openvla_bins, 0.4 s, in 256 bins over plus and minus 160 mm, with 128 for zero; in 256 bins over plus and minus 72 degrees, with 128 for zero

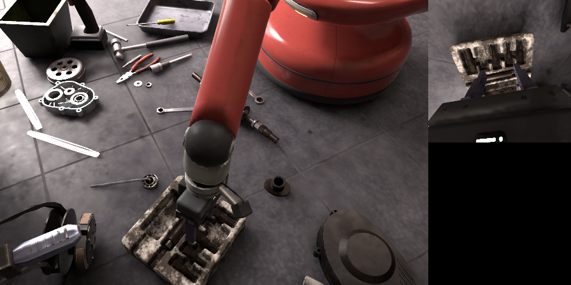R -29 163 662, -10 73 68, -48 56 -67, 60. Camera 728, 0 -61 -79

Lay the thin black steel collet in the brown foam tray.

131 95 96 128 128 128 162
